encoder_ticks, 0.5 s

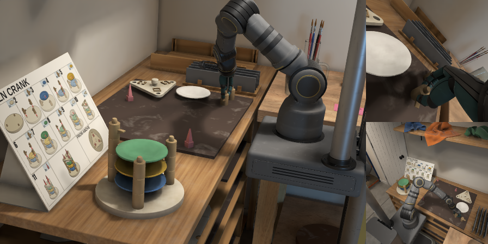R joints -11 47 -60 115 23 18 43, 350 -339 910, 0 0 -100, -7 -100 0, 21, tips 13 22 104, 18 55 105, 3 55 105. Torso joints 589. Base. Camera -5 1542 1589, 24 -89 -39, -96 -28 6
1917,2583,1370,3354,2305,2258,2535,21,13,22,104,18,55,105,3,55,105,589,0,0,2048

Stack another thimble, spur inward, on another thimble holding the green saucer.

1819,2509,1258,3358,2245,2333,2517,6,14,37,100,18,43,102,4,50,103,589,0,0,2048
